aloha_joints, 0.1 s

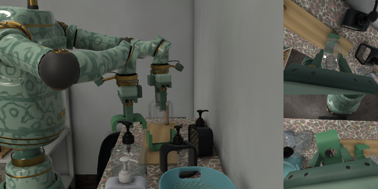R joints 85 47 -84 119 116 -109 91, 420 -186 934, 0 2 -100, -25 97 2, 53. L joints 84 11 -79 78 114 -117 -55, 518 20 934, 0 0 -100, 34 -94 0, 45. Torso joints 313. Base. Camera 553 -1241 1260, -8 97 -22, 100 8 -3
[1.468, 0.184, -1.376, 1.370, 1.994, -2.050, -0.956, 0.41, 1.486, 0.826, -1.470, 2.071, 2.024, -1.910, 1.596, 0.48, 0.313, 0.000, 0.000, 0.000]

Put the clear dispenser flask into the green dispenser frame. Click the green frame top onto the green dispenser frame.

[1.446, 0.171, -1.369, 1.360, 1.961, -2.042, -1.022, 0.30, 1.485, 0.826, -1.470, 2.072, 2.024, -1.910, 1.597, 0.38, 0.313, 0.000, 0.000, 0.000]
